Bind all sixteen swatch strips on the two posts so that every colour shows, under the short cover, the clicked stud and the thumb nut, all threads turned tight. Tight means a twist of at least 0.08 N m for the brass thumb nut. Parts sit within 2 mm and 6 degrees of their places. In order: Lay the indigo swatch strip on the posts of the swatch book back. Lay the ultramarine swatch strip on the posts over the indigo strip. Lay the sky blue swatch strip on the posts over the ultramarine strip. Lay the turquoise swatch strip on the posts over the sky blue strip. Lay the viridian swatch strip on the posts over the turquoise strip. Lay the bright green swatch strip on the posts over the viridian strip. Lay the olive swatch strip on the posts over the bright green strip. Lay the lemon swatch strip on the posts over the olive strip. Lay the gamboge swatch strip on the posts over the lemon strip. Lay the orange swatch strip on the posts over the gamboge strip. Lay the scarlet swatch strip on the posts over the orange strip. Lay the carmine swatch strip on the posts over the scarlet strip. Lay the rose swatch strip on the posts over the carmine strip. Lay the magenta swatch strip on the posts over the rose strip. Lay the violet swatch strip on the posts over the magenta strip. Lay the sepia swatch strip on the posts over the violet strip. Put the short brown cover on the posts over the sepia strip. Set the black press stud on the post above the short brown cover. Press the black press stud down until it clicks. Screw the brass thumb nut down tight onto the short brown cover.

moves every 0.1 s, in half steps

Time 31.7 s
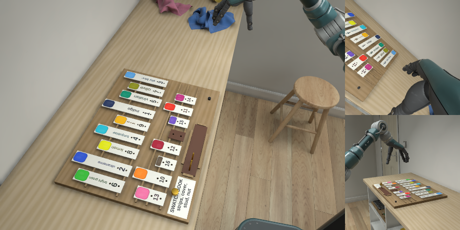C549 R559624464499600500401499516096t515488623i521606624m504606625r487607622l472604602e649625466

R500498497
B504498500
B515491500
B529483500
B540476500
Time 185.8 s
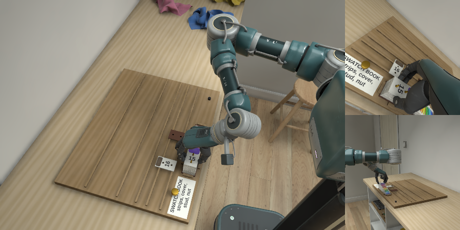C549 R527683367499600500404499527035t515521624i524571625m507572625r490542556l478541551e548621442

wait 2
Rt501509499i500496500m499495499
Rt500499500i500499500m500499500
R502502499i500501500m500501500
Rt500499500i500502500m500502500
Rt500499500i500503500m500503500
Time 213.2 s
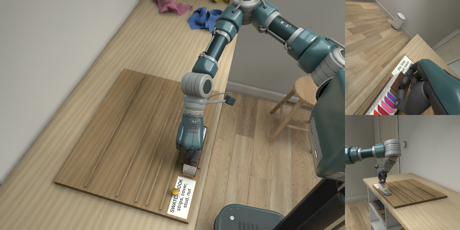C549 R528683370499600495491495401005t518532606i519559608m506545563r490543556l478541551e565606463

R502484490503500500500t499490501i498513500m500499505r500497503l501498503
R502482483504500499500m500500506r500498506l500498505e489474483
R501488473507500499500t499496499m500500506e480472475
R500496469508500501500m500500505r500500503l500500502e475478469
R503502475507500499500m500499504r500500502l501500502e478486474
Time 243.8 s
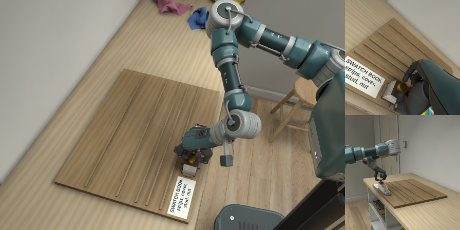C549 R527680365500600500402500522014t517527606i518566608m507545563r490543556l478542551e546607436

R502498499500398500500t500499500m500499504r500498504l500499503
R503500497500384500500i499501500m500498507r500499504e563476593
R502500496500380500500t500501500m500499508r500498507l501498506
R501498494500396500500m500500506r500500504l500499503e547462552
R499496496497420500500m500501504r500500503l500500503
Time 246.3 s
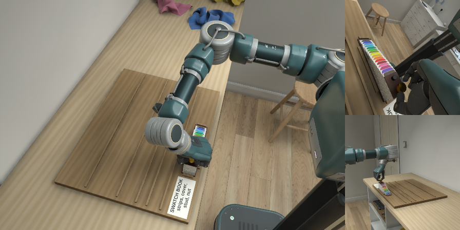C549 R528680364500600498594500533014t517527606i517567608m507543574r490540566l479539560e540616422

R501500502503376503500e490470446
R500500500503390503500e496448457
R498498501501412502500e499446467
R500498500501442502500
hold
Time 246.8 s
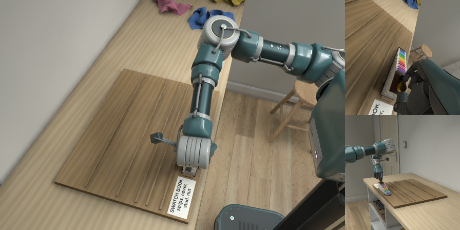C549 R528680364500600500535501594014t517527606i517567608m507543574r490540566l479539560e538607413

hold
R502500499500500500500
hold
hold
Rt501505500i501495500
R503500500500504500500
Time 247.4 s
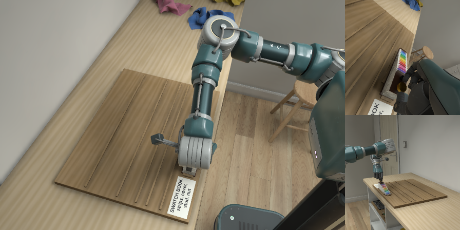C549 R528680364500600499534501594012t517528606i517566608m507543574r490540566l479539560e538607413

R502500499500524500500i500495500
R502500499500550500500t500498500i500495500
R502500499500584500500t500499499i500498499e500520516
R500500497500608500500t501503498i501495497m500500498r500500498l500501498
R499500496500620500500t501508497i501494496m500500497r500500497l501500497e508522548
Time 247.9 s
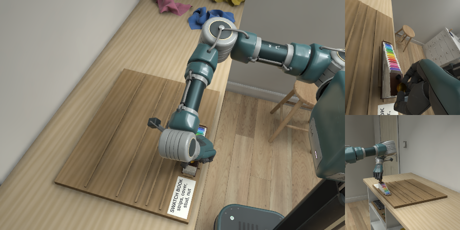C549 R528680364499600500578501563009t517529606i518562608m507543574r490540565l479539559e539610417

R500500497500622500500t501508497i501493496m500500497r500500497l501501497e513516560
R500500497501624502500t501508497i502491496m500500497r500500497l501501497
R500500497501624502500m500500497r500500497e527510584
R502500499500622500500m500500497r500500497l500500498e536502592
R500502500500622500500m500500497r500500497l500500498e543490591
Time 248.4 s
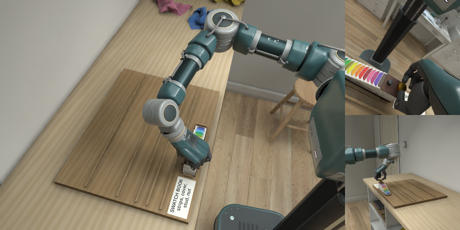C549 R527680364499600501592501461007t517530606i519562608m507543569r490540561l479540555e544613435

R500502500500622500500
R500502500501622502500m500500497r500501497l500501498e555476587
R501502502500616503500e552454566
R503502500500610503500
R504500499498584501500m500501498r499501499l500501499
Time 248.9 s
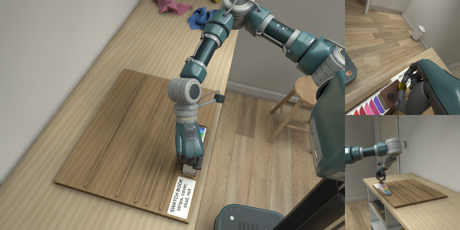C549 R527680364500600501522501403007t518531606i519562608m507543565r490541557l479541552e557603453

R504500499498550501500
R503500497500528503500
R503500497501520502500i501490495m500501499r500501499
R503502497501520502500e501462486
R503502497500520500500
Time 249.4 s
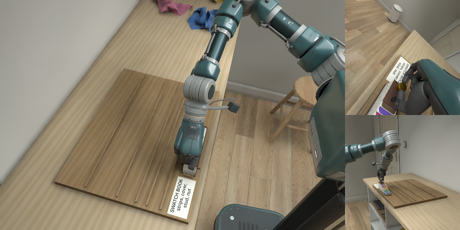C549 R527680364500600501481500402008t518531606i518562608m507545563r490542556l478542551e559593452

R503502497501522502500
R502502499500522500500
R502502496500522500500e498434447
R503502497502520499500e499430439
R504502499503520500500e500464469
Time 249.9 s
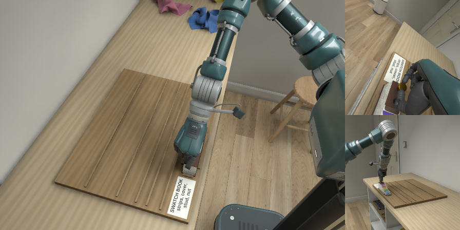C549 R527680364500600500463500407008t518531606i518562608m507545563r490542556l478542551e559577442

R506502498502526499500e503528529
R504502499500538500500
R502502499500548500500
R500502500501554502500
R502502499501556502500
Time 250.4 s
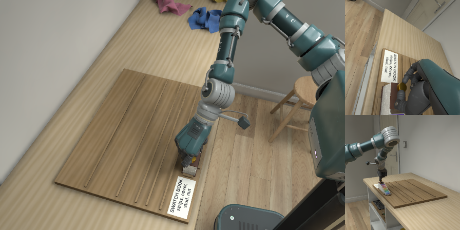C549 R527680364501600501434501425008t517531607i518562608m507545563r490542556l478542551e560590452

R502502499501572502500
R502502499501596502500e463552476
R502502499501614502500e445540439
R502502499501622502500e437530410
R503502497501610502500
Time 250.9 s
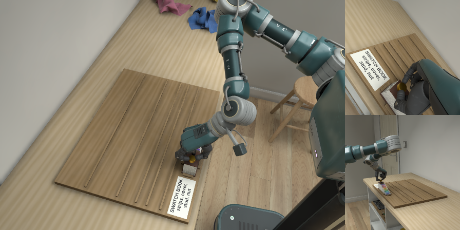C549 R527680365501600500400501498008t518530606i518562608m507545563r490542556l478542551e550601442

R503502497501586502500e460516429
R503500500503554500500e478498451
R502500499503526500500
hold
hold
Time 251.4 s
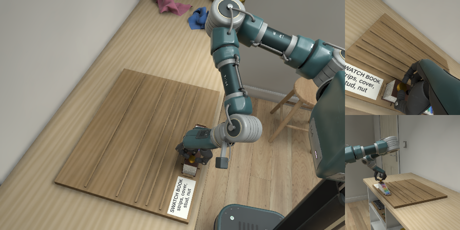C549 R527680365500600500408500540008t517531606i518562608m507545563r490542556l478542551e544602431

R502502499t500505498i501493497
Rt500502499i500498499
Rt500499500i500501500
R502502499500496500500t500498500i500502500
R502500499500476500500t500497500i500502500
R502500499500450500500t500497500i500503500e521486542
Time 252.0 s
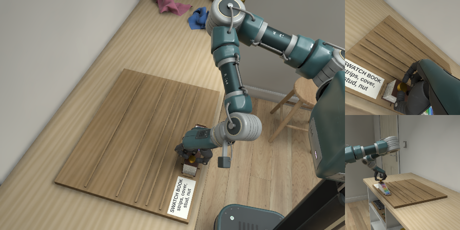C549 R527681365500600500405500530012t517528606i518564608m507545563r490542556l478542551e545602433

R500498500500416500500t500497500
R500498497500392500500t500499500i500502500m500499504r500500503l501498502e555478589
R500498497500380500500m500499506r500499504l500499502
R502498496500380500500m500500506r500497504l501498505e559466568
R500498497498402501500m500500506r500499505l500499504
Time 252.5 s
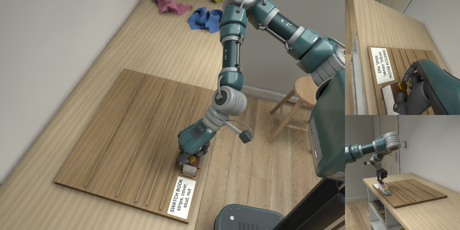C549 R527681365500600502420501440014t517527606i518567608m507544569r490540560l479540555e557596451

R501496494497428500500m500500505
R502498496499442498500m500499504r500500504l500500502e510438481
R503500495499444498500r500500502
R503500497500452500500r500500502l500500502e499406426
R499498498498468501500m500500501
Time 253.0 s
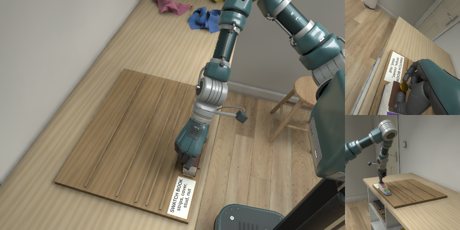C549 R527681364500600501457501410014t517527606i518567608m507543574r490540565l478539558e559579443

R496496495500478503500r500500501e498492488
R500500497500480500500l501500501
R503502497500480500500
R503502500500480500500
R503498495500480500500e500562538
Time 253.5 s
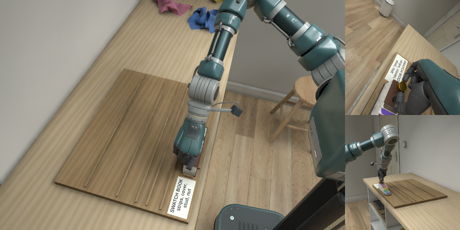C549 R526680365499600501473501404014t517527606i518567608m507543574r490540566l479539559e559586449

R503500495500480500500
R503500497500482500500e501558530
R502500499500482500500
R503500497500480500500e500550518
R502500496500480500500
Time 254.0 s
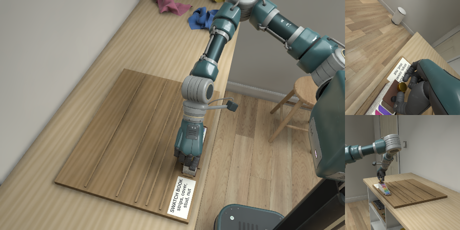C549 R527680364499600501490501400014t517527606i518567608m507543574r490540566l479539559e559599455

R502500496500476500500e496548508
R502500496500448500500e489584506
R502500499502416499500
R502502499502392499500
R503500495500380500500
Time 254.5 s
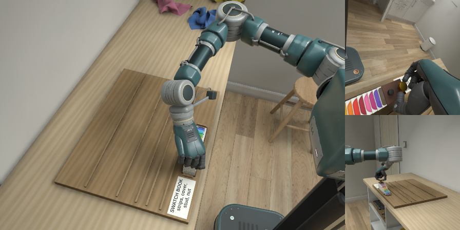C549 R527681364499600501552501414014t517527606i518567608m507543574r490540566l479539559e554616452

R505500493499376498500e443524412
R505498496500376500500
R503498497501376502500e450490398
R504498499501376502500e460478404
R504500499503376500500
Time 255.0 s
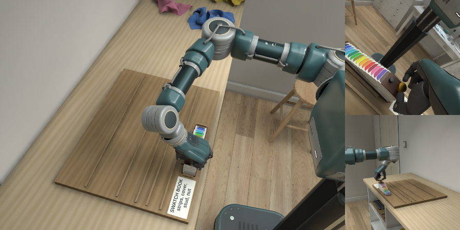C549 R528680364499600499600501505014t517527606i518567608m507543574r490540566l479539559e542617430

R503500500503376500500e478482422
R503500500501376502500
R501498502503376503500e490458444
R501498502503394503500e496444457
R500498500501418502500
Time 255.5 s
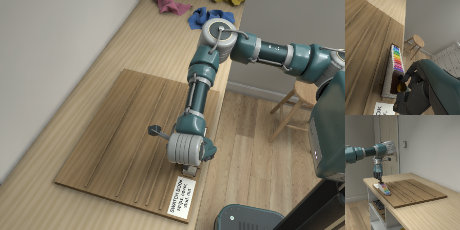C549 R528680364500600499555501584014t517527606i518567608m507543574r490540566l479539559e538610415

R502500499500450500500
hold
R502500499501496502500
R502500499
Rt500501500i500498499
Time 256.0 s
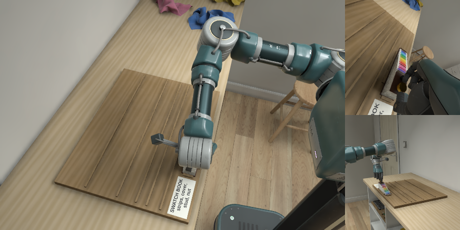C549 R528680364499600500535501594014t517527606i518567608m507543574r490540566l479539559e538608413

Rt500505500i500494499
Ri500495500
R502500499500518500500t500504500i500495500
R502500499500542500500t500499499i500499499e501506507
R502500499500574500500t501502498i501496498m500500498r500500499l500500499
